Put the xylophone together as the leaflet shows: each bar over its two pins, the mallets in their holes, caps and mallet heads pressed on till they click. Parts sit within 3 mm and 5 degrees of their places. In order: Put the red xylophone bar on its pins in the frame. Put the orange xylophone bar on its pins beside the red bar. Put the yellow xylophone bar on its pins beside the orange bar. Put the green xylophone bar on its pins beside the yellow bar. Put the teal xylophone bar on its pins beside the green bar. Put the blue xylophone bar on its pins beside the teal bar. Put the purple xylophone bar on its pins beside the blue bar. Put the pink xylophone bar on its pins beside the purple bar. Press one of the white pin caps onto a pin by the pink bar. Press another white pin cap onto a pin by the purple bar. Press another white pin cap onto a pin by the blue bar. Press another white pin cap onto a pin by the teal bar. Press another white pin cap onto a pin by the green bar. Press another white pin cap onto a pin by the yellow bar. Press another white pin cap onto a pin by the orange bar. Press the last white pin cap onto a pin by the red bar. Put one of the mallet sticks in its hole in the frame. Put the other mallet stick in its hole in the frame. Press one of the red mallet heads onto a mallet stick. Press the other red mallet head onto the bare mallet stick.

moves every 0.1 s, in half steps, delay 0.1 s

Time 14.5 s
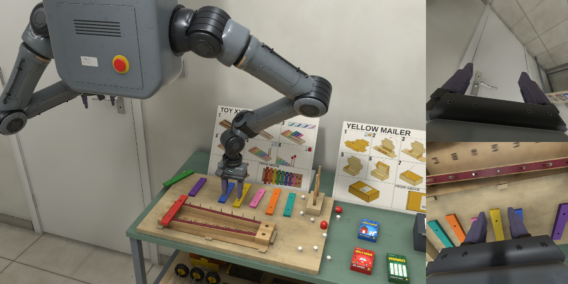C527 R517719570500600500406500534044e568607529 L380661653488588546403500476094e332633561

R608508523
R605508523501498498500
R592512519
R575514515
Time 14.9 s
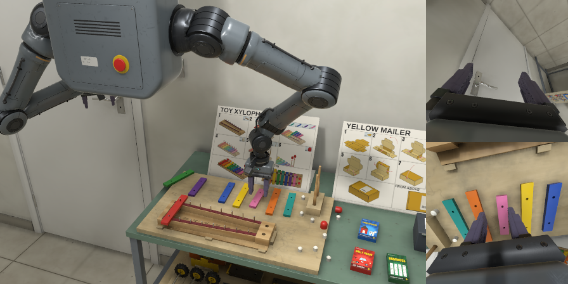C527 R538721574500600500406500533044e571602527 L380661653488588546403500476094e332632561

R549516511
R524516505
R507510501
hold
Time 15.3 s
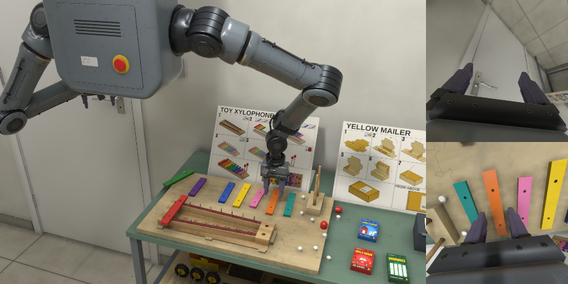C527 R550724577500600500406500533044e571602528 L380661653488588546403500476094e332632561

hold
R500518500
R498534499
R497536500
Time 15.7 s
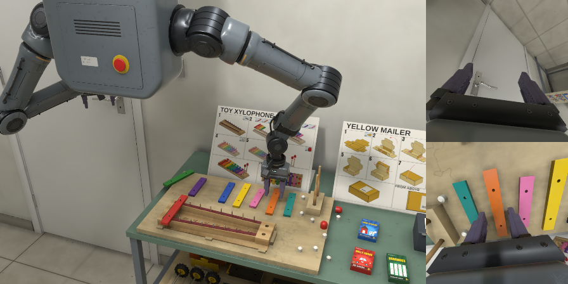C527 R550726577500600500406500533044e570603528 L380661653488588546403500476094e332632561

R499528502500498500500
R500516500
hold
hold
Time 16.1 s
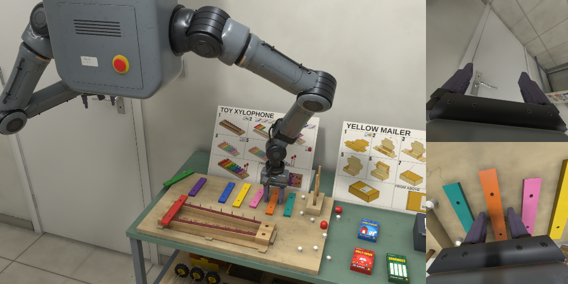C527 R549732577500600500405500532044e568606530 L380661653488588546403500476094e332632561

R502498501500500500460
R502500501500500500460
R500500500500500500460
hold
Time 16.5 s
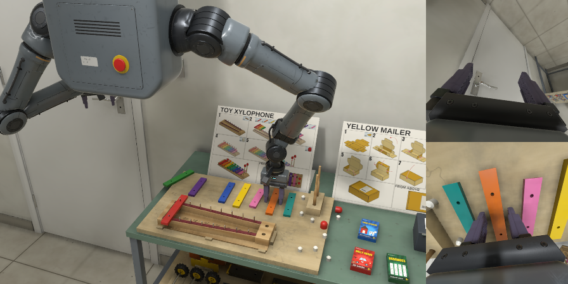C527 R550732577500600500405500532044e568606530 L380661653488588546403500476094e332632561

hold
R500500500500500500466
hold
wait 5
R500486500
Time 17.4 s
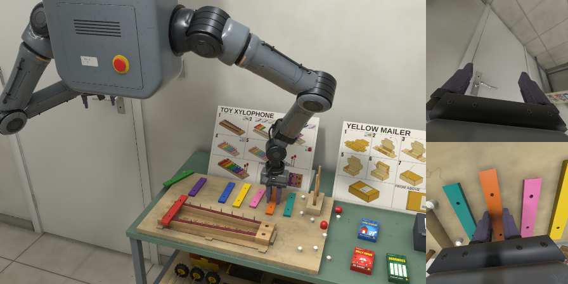C527 R549732577500600500405500532025e568606530 L380661653488588546403500476094e332632561

R498468499e512478495
R490444496e519466487
R471430493e520464480
R441444483
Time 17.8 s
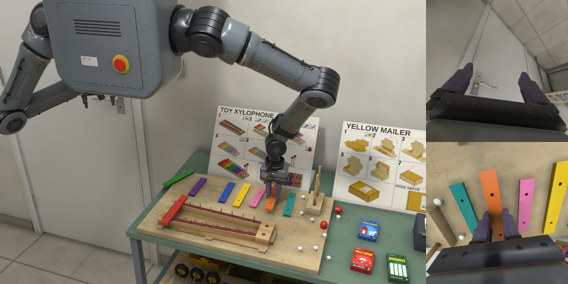C527 R548725577500600500405500532025e571602528 L380661653488588546403500476094e332632561

R415466476500502500500
R399484473
R396494473499502502500
R397498471
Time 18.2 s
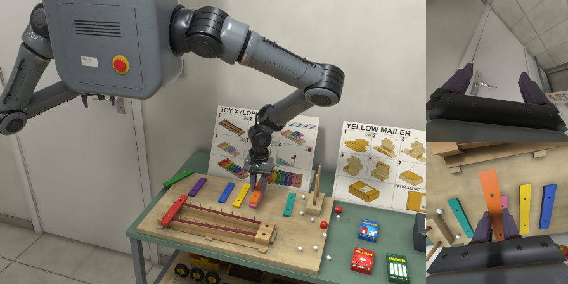C527 R532716572501600500406500533025e571601525 L380661653488588546403500476094e332633561

R397500471
R396500470e474540520
R397498471500502500500e469544523
R399498473e462550522
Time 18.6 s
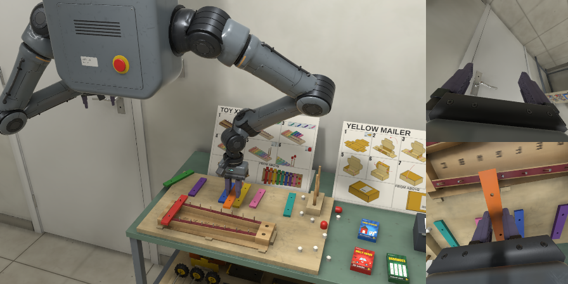C527 R509716565500600500406500534025e566609529 L380661653488588546403500476094e332632561

R397498471e455556521
R397498471500502500500e449558522
R402498473
R413502475
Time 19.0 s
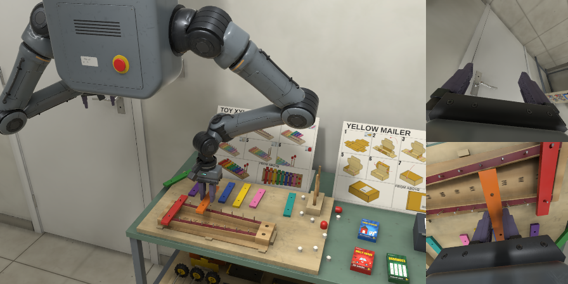C527 R486715558500600500406500535025e557621533 L380662653488588546403500476094e332632561

R428504479
R452506488
R474510493
hold
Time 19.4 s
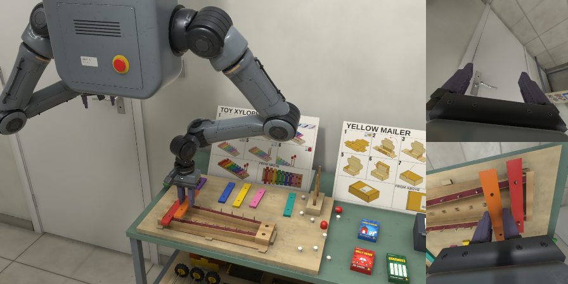C527 R471716554500600500407500536025e545631535 L380661653488588546403499476094e332632561

R498502499
hold
hold
R500502500500502500500
R500504500
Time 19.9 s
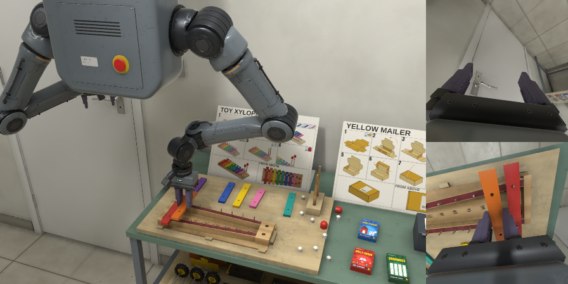C527 R469717553500600500406500535025e544632535 L380661653488588546403500476094e332632561

R500510500
R500516500
R500520500
R500522500
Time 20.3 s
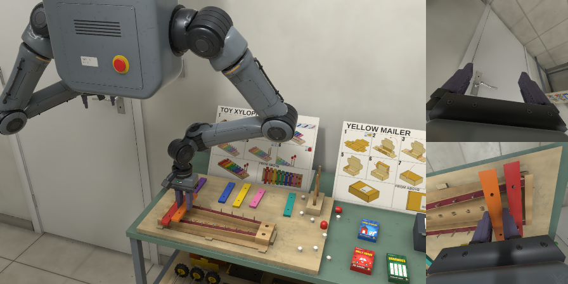C527 R469719553500600500407500536025e545632535 L380661653488588546403500476094e332632561

R500520500e502496515
R500516500
R502510501
hold
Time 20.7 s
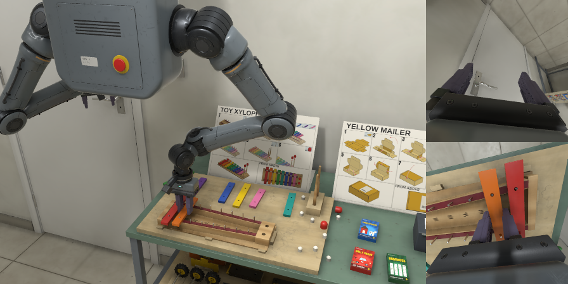C527 R469724553500600500407500536025e545631538 L380661653488588546403500476094e332632561

hold
R500500500500500500510
R500500500500500500506
hold
hold
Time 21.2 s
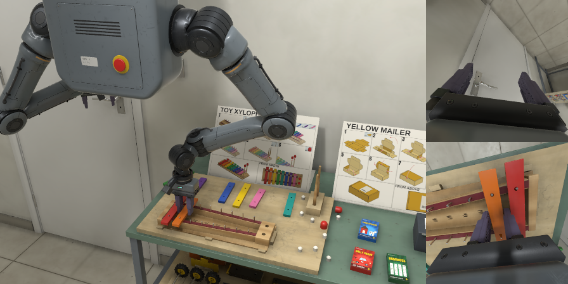C527 R469724553500600500407500536035e545631538 L380661653488588546403500476094e332632561

hold
R500488500
R503472503500500500513
R524462515
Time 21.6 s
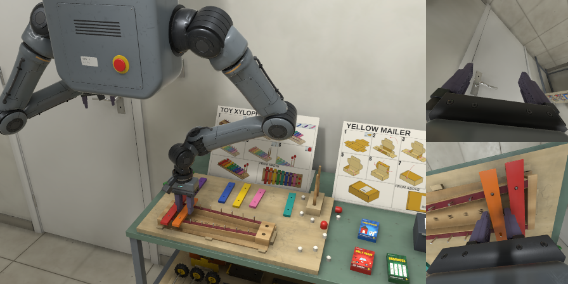C527 R469722553500600500407500536031e545631537 L380661653488588546403500476094e332632561

R550464531
R573480548
R583500554e546458508
R586510557e545458510
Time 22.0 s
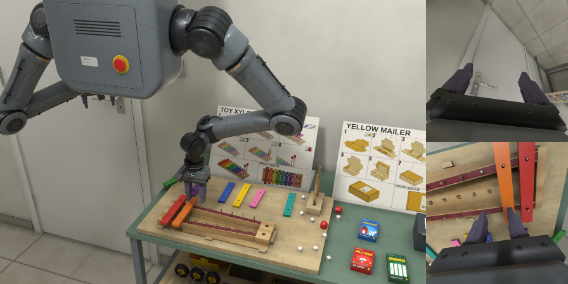C527 R481716561500600500407500536044e551627535 L380661653488588546403500476094e332632561

R586512557e537462506
R586510554
R587510555
R586512557
